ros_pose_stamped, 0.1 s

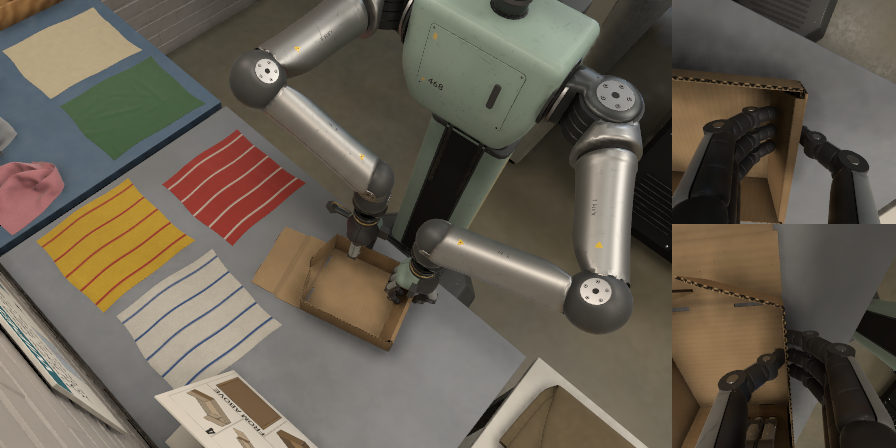R 345 -35 46, 2 0 -100, -98 -22 -2, 0, tips 0 -5 143, 23 10 145, 0 10 145, -23 10 145. L 364 125 41, 1 -1 -100, -23 97 -2, 19, tips 0 21 142, 23 -16 145, 0 -16 145, -23 -16 145. Base. Camera 917 223 1202, -44 -25 -86, -61 78 8
right_pose: {position: {x: 0.3455, y: -0.0351, z: 0.0463}, orientation: {x: -0.781, y: 0.625, z: -0.006, w: 0.006}}
right_gripper: {position: 0.0000}
right_thumb: {thumb_x: 0.0000, thumb_y: -0.0051, thumb_z: 0.1434}
right_index: {index_x: 0.0230, index_y: 0.0095, index_z: 0.1453}
right_middle: {middle_x: 0.0000, middle_y: 0.0096, middle_z: 0.1450}
right_ring: {ring_x: -0.0230, ring_y: 0.0097, ring_z: 0.1453}
left_pose: {position: {x: 0.3636, y: 0.1250, z: 0.0407}, orientation: {x: -0.116, y: 0.993, z: -0.008, w: 0.006}}
left_gripper: {position: 0.0190}
left_thumb: {thumb_x: 0.0000, thumb_y: 0.0206, thumb_z: 0.1424}
left_index: {index_x: 0.0230, index_y: -0.0157, index_z: 0.1446}
left_middle: {middle_x: 0.0000, middle_y: -0.0162, middle_z: 0.1453}
left_ring: {ring_x: -0.0230, ring_y: -0.0163, ring_z: 0.1452}
base: {forward: 0.0000, left: 0.0000, turn_left: 0.000}

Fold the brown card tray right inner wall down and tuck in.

right_pose: {position: {x: 0.3464, y: -0.0343, z: 0.0409}, orientation: {x: -0.781, y: 0.624, z: -0.006, w: 0.007}}
right_thumb: {thumb_x: 0.0000, thumb_y: 0.0153, thumb_z: 0.1315}
right_index: {index_x: 0.0230, index_y: -0.0031, index_z: 0.1401}
right_middle: {middle_x: 0.0000, middle_y: -0.0013, middle_z: 0.1405}
right_ring: {ring_x: -0.0230, ring_y: -0.0003, ring_z: 0.1414}
left_pose: {position: {x: 0.3651, y: 0.1208, z: 0.0314}, orientation: {x: -0.116, y: 0.993, z: -0.009, w: 0.006}}
left_gripper: {position: 0.0076}
left_thumb: {thumb_x: 0.0000, thumb_y: 0.0179, thumb_z: 0.1419}
left_index: {index_x: 0.0230, index_y: -0.0177, index_z: 0.1446}
left_middle: {middle_x: 0.0000, middle_y: -0.0181, middle_z: 0.1453}
left_ring: {ring_x: -0.0230, ring_y: -0.0183, ring_z: 0.1452}
base: {forward: 0.0000, left: -0.0001, turn_left: 0.000}
